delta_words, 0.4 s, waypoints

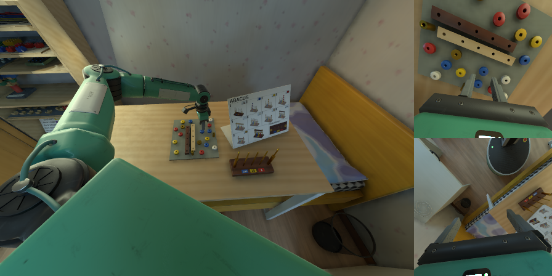R 517 195 21, 0 100 0, -89 0 45, 110. L -29 587 571, -1 100 0, -26 0 97, 37. Base. Head 27 51. Camera 658, 0 78 63, 100 0 0

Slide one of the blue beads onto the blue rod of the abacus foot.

R right 0 tipaway 0 L left 1 down 3 tipaway 0 B500500500 E499500
